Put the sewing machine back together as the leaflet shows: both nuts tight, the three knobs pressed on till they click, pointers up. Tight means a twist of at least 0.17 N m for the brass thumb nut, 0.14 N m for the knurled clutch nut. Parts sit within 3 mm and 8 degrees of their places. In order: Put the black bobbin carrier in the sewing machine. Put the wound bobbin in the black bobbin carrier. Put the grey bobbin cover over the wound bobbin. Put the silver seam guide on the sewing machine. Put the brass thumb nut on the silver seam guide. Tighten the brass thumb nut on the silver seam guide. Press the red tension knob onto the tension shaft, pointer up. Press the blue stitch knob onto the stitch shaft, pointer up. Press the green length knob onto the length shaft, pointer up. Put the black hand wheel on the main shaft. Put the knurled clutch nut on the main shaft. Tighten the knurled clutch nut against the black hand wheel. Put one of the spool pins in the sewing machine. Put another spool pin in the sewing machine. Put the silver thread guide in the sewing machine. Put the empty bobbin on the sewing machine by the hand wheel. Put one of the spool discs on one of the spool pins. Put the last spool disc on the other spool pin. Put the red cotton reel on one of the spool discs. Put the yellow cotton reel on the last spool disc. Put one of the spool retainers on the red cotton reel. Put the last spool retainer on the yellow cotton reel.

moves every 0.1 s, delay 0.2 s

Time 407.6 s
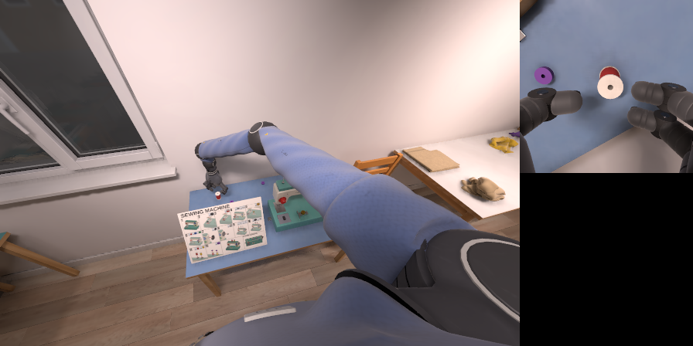C546 R430731436500600500410500544048t500464659i515534660m485534661e505589379 E480545

R495509497
R496516497500499500500
R498519499
R500518498
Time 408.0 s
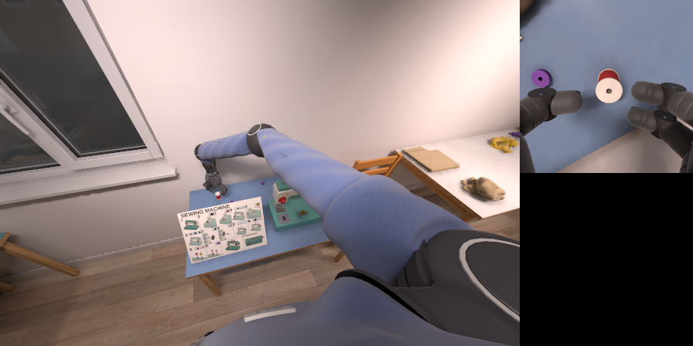C546 R428734435500600500410500544048t500464659i515534660m485534661e501592376 E480545

R500513498
R500508499
R500506498
hold
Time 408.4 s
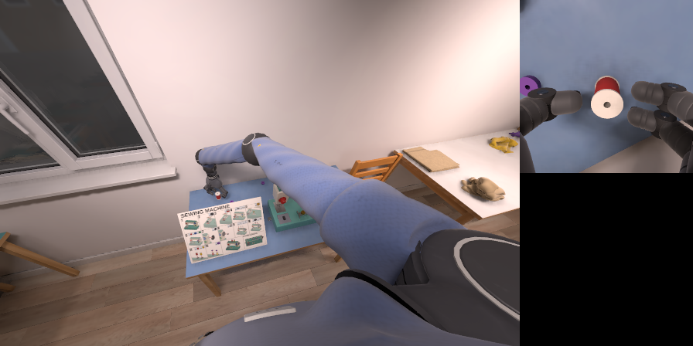C546 R428742435500600500410500543048t500464659i515534660m485534661e498598373 E480545

hold
hold
hold
R501499499t500504500i500496500m500497500
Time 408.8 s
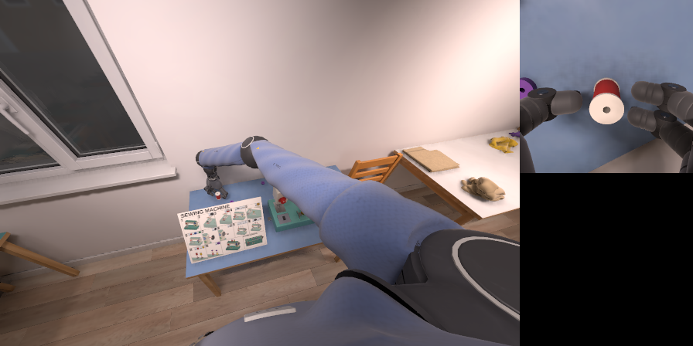C546 R428743435500600500410500543048t500464659i515534660m485534661e498599372 E480545

Ri500495500m500496500
Rt500504500i500495500m500496500
Rt500506500i500495500m500494500
Ri500495500m500494500
Rt500504500i500495500m500494500
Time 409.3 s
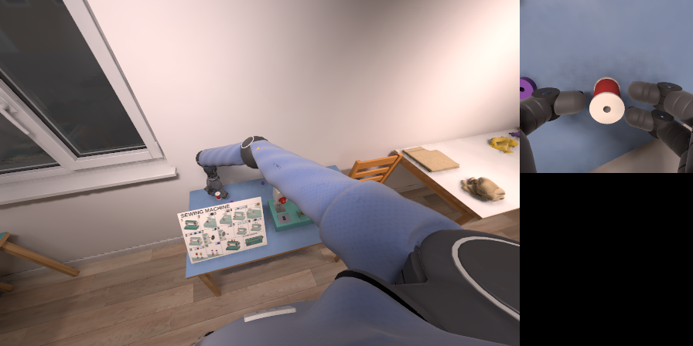C546 R428743436500600500410500543039t500468659i515529660m485530661e498599372 E480545

Rt500503500i500495500m500494500
Ri500495500m500494500
Rt500503500i500495500m500494500
Rt500498500i500495500m500500499
